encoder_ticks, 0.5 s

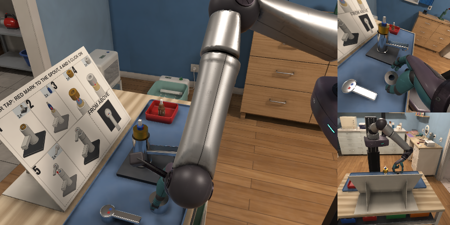R joints -6 74 45 85 95 -88 13, 539 159 53, 39 -8 -92, -21 -98 0, 54, tips 15 12 125, 24 81 125, 6 81 126, -10 41 66, -22 39 60. Torso joints 817. Base. Camera 478 631 614, 7 -83 -56, -100 -8 0
1985,2895,2563,3014,3127,1048,2194,54,15,12,125,24,81,125,6,81,126,-10,41,66,-22,39,60,817,0,0,2048

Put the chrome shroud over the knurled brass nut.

1973,2926,2548,2999,3111,1064,2204,29,15,19,125,24,72,126,6,74,126,-10,40,66,-21,39,59,817,0,0,2048
